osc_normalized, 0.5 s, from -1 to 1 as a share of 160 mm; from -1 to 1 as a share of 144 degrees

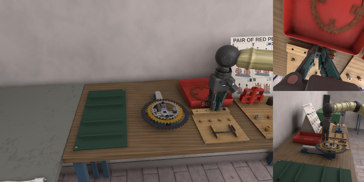R 687 -273 40, 0 0 -100, -18 -98 0, 15. Camera 119 229 558, 81 -20 -55, -25 -97 -2

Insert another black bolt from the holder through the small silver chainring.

[0.003, 0.003, -0.008, 0.000, 0.000, 0.000, 1.00]
